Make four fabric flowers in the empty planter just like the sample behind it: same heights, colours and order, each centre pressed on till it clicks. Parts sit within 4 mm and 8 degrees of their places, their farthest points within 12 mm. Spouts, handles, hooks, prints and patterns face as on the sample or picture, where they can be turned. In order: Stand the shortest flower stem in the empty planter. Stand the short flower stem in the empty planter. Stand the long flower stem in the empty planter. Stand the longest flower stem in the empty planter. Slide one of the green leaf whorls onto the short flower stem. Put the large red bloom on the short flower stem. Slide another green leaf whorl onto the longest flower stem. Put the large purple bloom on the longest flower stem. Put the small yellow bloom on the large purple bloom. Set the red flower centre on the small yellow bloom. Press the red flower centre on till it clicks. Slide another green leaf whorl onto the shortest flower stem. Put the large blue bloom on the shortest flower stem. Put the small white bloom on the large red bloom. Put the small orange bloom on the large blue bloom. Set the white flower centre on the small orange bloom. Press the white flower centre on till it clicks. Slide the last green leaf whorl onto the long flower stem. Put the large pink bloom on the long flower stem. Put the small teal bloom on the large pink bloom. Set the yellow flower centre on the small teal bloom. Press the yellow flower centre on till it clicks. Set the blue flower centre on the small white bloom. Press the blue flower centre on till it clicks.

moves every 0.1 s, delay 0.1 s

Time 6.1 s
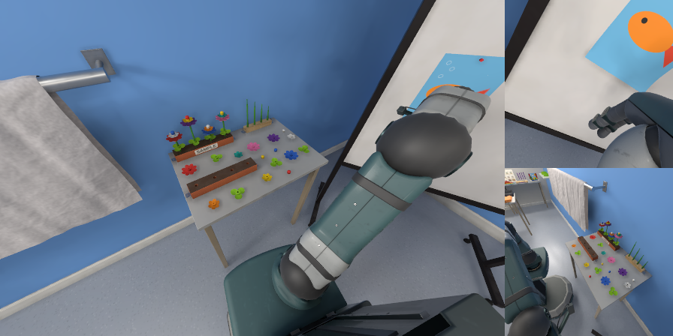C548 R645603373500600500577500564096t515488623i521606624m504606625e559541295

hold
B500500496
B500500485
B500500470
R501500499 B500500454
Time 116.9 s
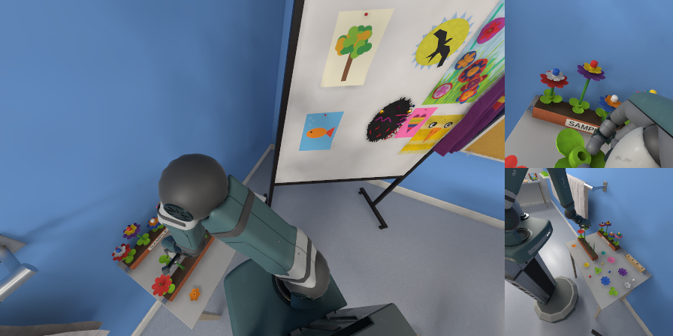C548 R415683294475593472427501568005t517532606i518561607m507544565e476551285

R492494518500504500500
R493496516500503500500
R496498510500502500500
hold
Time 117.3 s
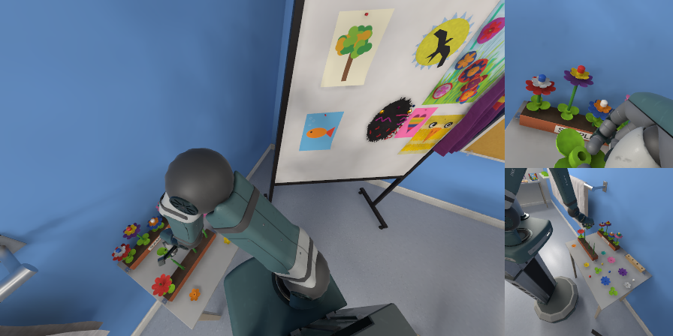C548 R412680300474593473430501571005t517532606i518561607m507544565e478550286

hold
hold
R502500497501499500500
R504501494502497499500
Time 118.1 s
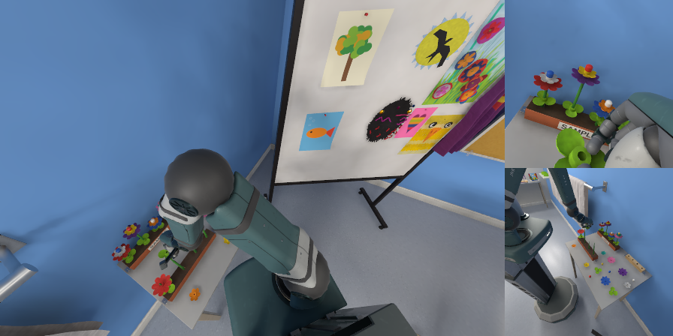C548 R414681298479595475424500565005t517532606i518561607m507544565e478550286

R502502494506491498500
R501502495506491498500
R501502495506491498500
R501503495505492498500
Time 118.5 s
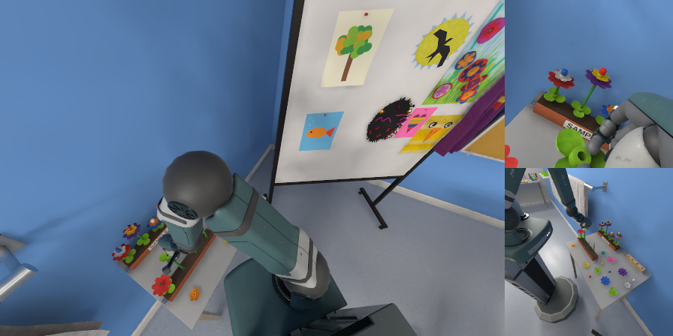C548 R415682296485597481417498555005t517532606i518561607m507544565e478550285

R501504496504494498500
R501505497502496499500
R501506498501498500500
R501506499
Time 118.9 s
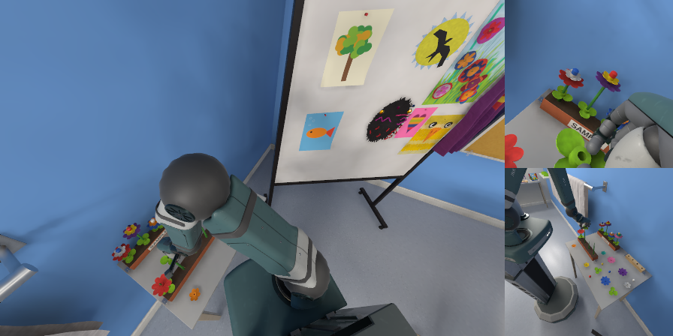C548 R416684294488598485412497548005t517532606i518561607m507544565e477550284

R501508500
R500510500
R500514501
R500517500
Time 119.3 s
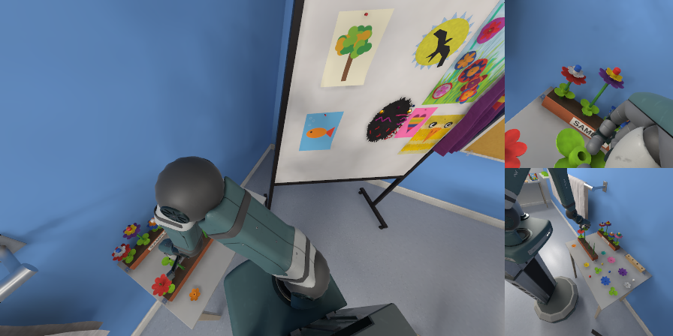C548 R416688294488598485412497548005t517532606i518561607m507544565e474553285

R500516500
R500514500
R500511501
R500508501
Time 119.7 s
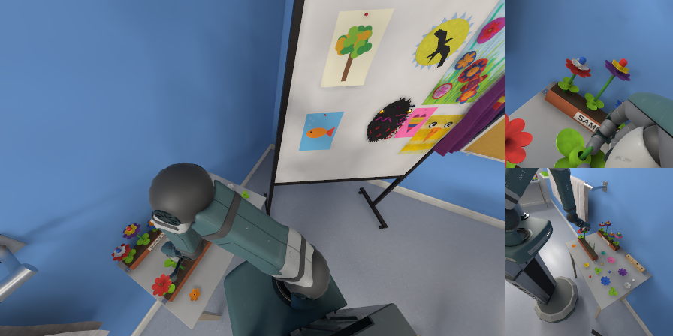C548 R416694294488598485412497548005t517532606i518561607m507544565e469558286

R501505500i501497500
Rt499502500
hold
Rt500502500i500497500
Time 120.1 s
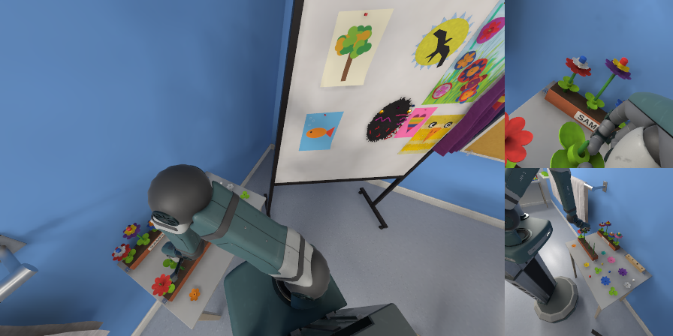C548 R415695294488598485412496548004t517533605i519559607m507544565e468559286

R501503500
R501498500
R501491500
R500483500i501496499
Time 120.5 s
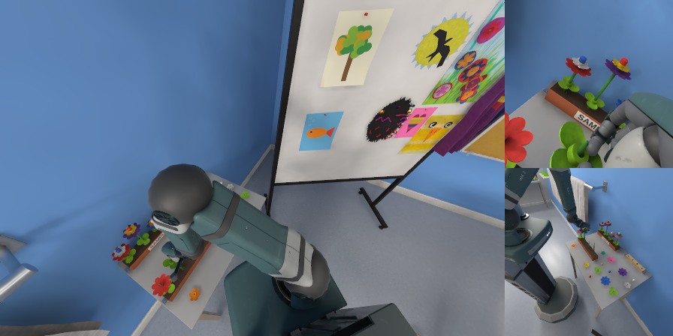C548 R416694294488598485412497548003t517534606i519558607m507544565e469559286

R501478500t501501500i500498500m500500501
R500476501t501501500i500499500m500500502
R499478502t501504501i500497501m499499509
R495483508500501500500t500504501i500496501
